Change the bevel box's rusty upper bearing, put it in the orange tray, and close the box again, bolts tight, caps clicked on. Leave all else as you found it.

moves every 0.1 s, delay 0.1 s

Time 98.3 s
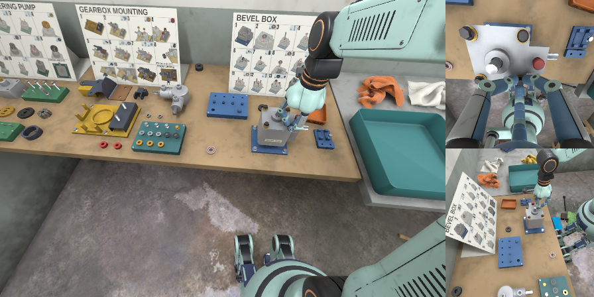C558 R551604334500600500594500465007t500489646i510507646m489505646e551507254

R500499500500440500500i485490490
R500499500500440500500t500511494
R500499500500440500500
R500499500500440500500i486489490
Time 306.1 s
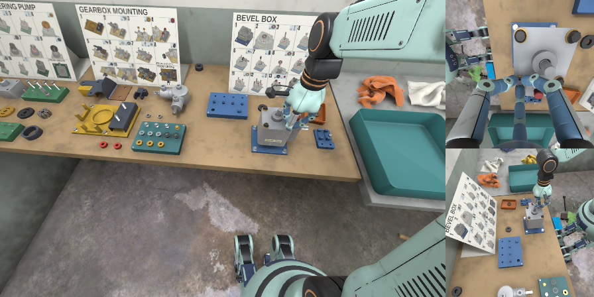C558 R551604334500600500573500568006t500489646i510506646m490506646e551507254

R500500500500560500500
R499499500501559500500
R499499500501559500500
R500500500500560500500i485493491m515489490
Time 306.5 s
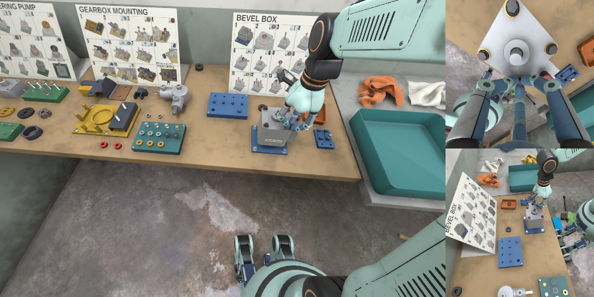C558 R551604335500600500599500486006t500489646i510506646m490506646e551507254

R500500500500560500500
R499499500500559500500
R499499500500556500500
R500500500500535500500
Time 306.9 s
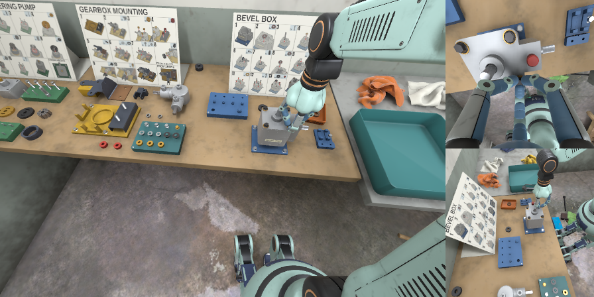C558 R551604334500600500553500415006t500489646i510506646m490506646e551507254

R500500500500513500500
hold
hold
R499498500500498500500t500509496i489494494m511492493
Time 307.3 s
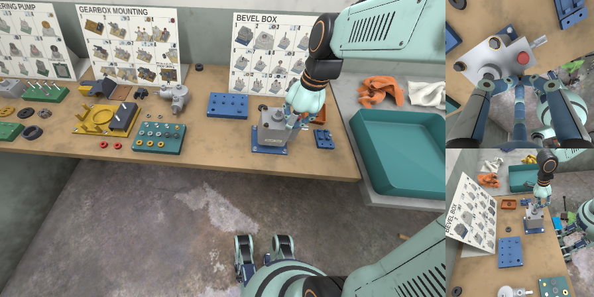C558 R551604334500600500543500410006t500489646i510506646m490505646e551507254

R499497500500492500500t500503499i496498498m504497498
R500497500500472500500t500499500i501500500m499501500
R500497500500452500500t500497500i502501500m498501500
R500498499500443500500
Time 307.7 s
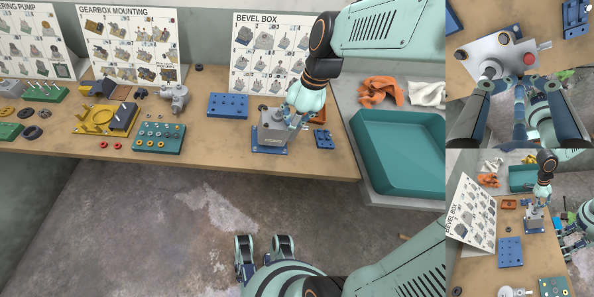C558 R551603335500600500575500434010t500487647i511507646m488506647e551506254

R500500500500441500500
R500500500500440500500
R500500500500440500500
R500500500500440500500i501500500m499501500
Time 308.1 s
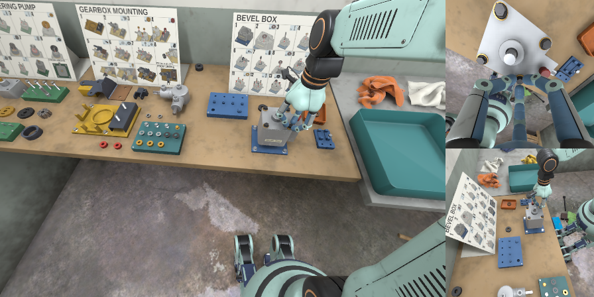C558 R551603334500600500599500516012t500485646i512508646m488506646e551506254

R500500500500441500500t500499500
R500500500500440500500i501500500m499501500
R500500500500440500500i501500500m499501500
R500500500500441500500
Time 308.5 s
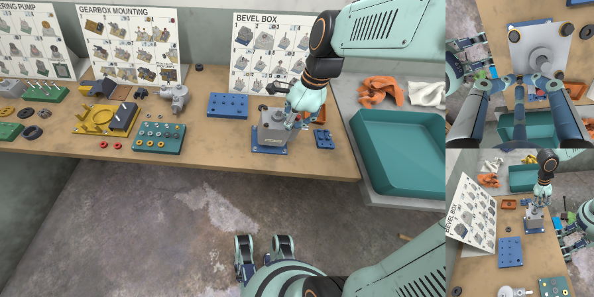C558 R551603334500600500549500587014t500484646i513507646m487507646e551506254

R500500500500441500500
R500500500500441500500
R500500500499440500500
R500500500500440500500
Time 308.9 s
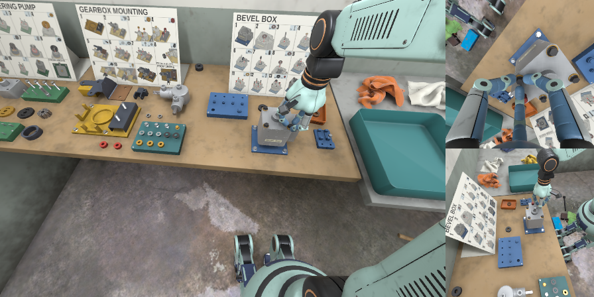C558 R551603334500600500463500593015t500484646i513507646m486508646e551506254

R500500500500441500500
R500500500500442499500
R500500500500441499500
R500500500500439500500
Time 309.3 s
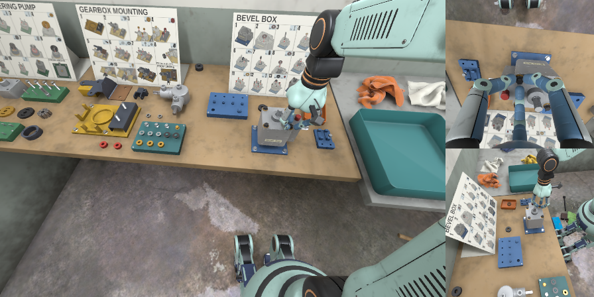C558 R551603334500600500405500530015t500484646i513507646m486508646e551506254

R500500500500440500500
R500500500500440500500
R500501500500440500500
R500502500500440500500
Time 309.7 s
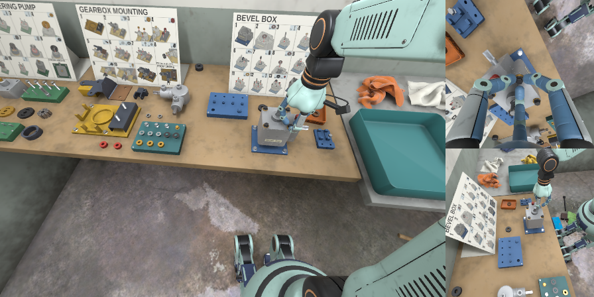C558 R551603334500600500417500445015t500484646i513507646m486508646e551506254

R500503500500444500500
R500502500500466500500
hold
R500500500500498500500
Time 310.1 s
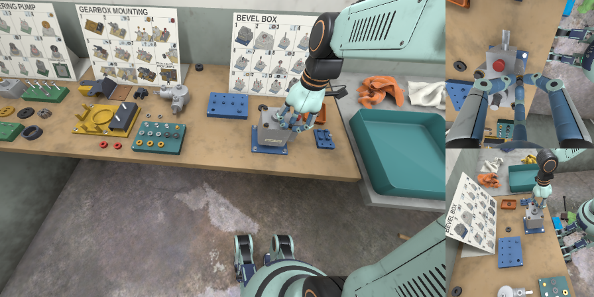C558 R551604334500600500457500410015t500484646i513507646m486508646e551507254

hold
hold
R500500500500503500500t500505500i496498500m504498500
R500500500500508500500
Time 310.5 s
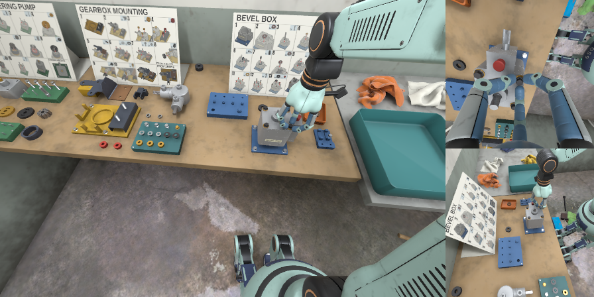C558 R551604334500600500456500410013t500485647i513507646m487508647e551507254

R500500500500527500500t500505500i496498500m504498500
R500500500500548500500t500499500i500501500m504497500
R499501500500557500500t500505498i494497497m505496497
R499501500500559500500t500510495i487493493m511493493
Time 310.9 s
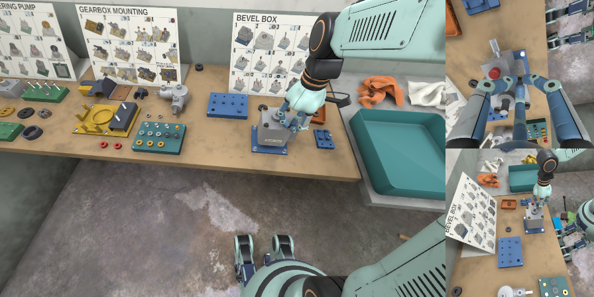C558 R551604335500600500413500452009t500487647i511506647m490506647e551507254

R500500500500559500500t500515492i483491489m515490489
R500500500500560500500m514491490
R500500500500559500500
R500500499500560500500t500513493i485492491
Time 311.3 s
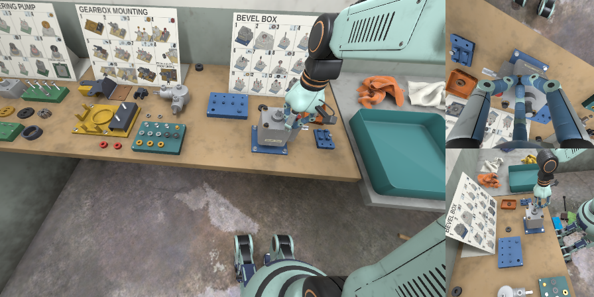C558 R551604335500600500407500538006t500488646i510505646m491506646e551507254

R500500500500559500500
R500499500500560500500
R500499500500559501500
R500500500500559501500
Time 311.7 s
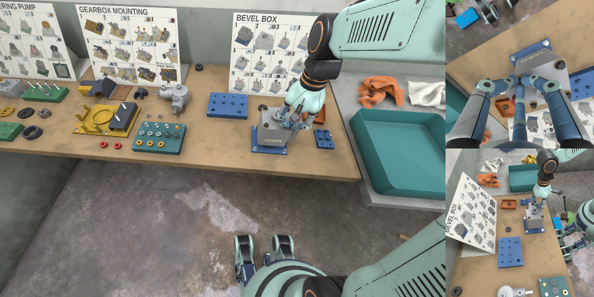C558 R551604334500600500471500596006t500488646i510506646m491506646e551507254

R500500500500560500500
R499499500500559500500
R499500499500559500500
R500500499500559500500
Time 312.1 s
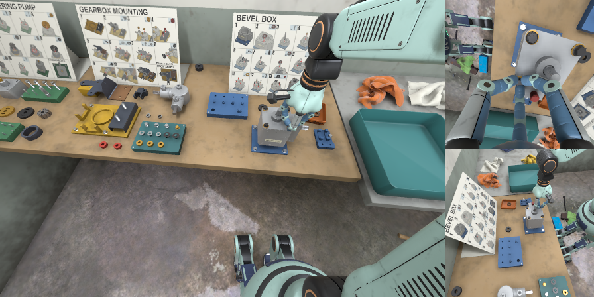C558 R551604334500600500557500582006t500489646i510506646m490506646e551507254

R500499500500559500500i486490490m514490490
R500500500500560500500
R499500500500560500500
R499499500500560500500
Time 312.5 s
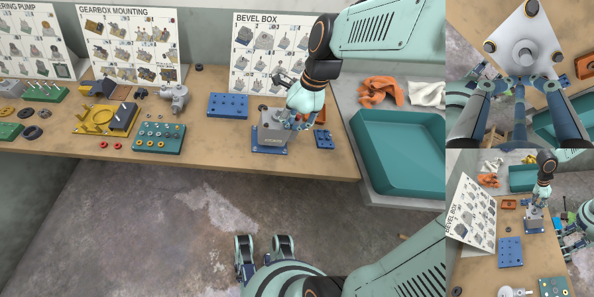C558 R551604334500600499600500508006t500489646i510506646m491506646e551507255

R499499500500560500500
R499499500501559500500
R500499500501559500500
R500499500500555500500
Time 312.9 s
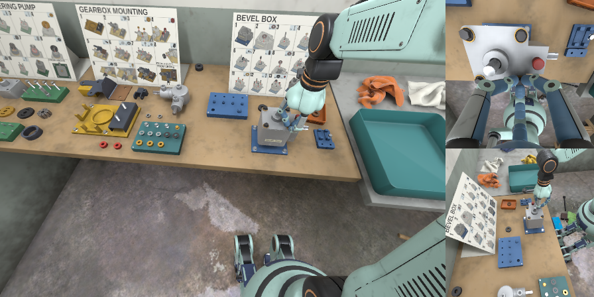C558 R551604334500600500568500427006t500489646i510506646m491506646e551507254

R499500500500534500500
R499499500500512500500
R500499500
hold
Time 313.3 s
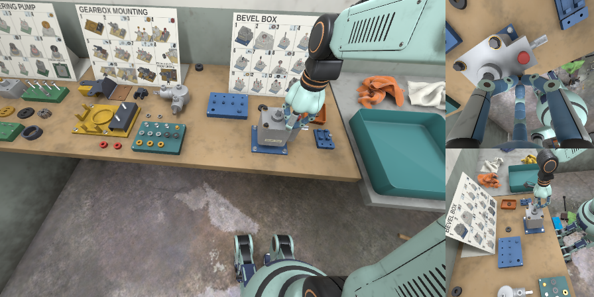C558 R551604334500600500543500410006t500489646i510505646m491506646e551507254

hold
R500498500500498500500t500508496i490494495m508493495
R500497500500492500500t500503498i496497498m503497498
R499497500500472500500t500499500i501500500m500501500
R499497500500452500500t500498500i502501500m498502500
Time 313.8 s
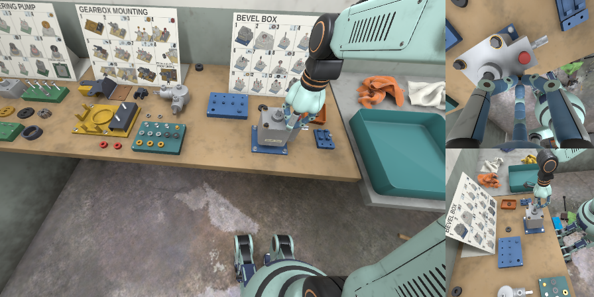C558 R551604334500600500552500415008t500488646i511506646m490506646e551506254

R500498500500443500500t500498500
R500500500500441500500i501500499
R500500500500440500500
R500500500500441500500t500499500
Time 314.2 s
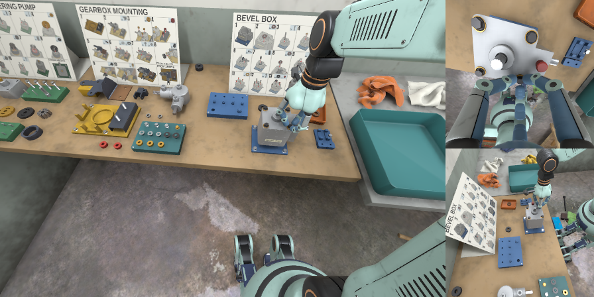C558 R551603334500600500598500483012t500486646i513507646m488508646e551506254

R500500500500440500500m499500500
R500500500500440500500t500499500
R500500500500441500500t500499500i501501501m498500500
R500500500500441500500
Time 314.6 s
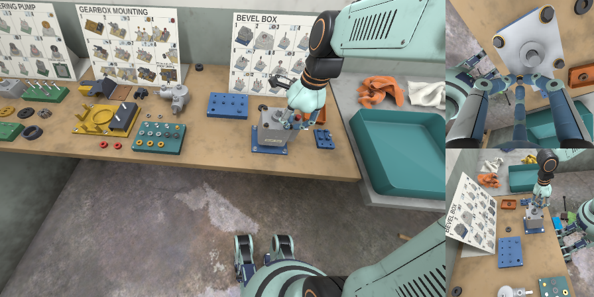C558 R551603334500600500575500566014t500485646i513507646m487508646e551506254

R500500500500440500500
R500500500500440500500
R500500500500440500500
R500500500500440500500
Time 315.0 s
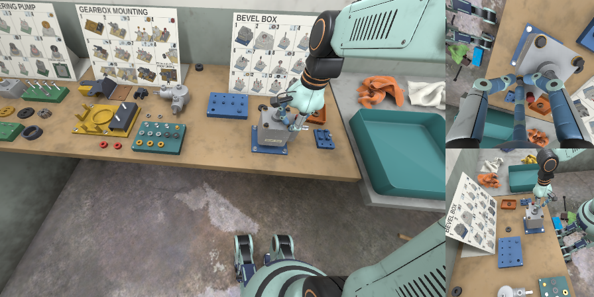C558 R551603334500600500496500600015t500484646i514508647m486508646e551506254

R500500500500441500500
R500500500500440499500
R500500500500441499500
R500500500500440500500
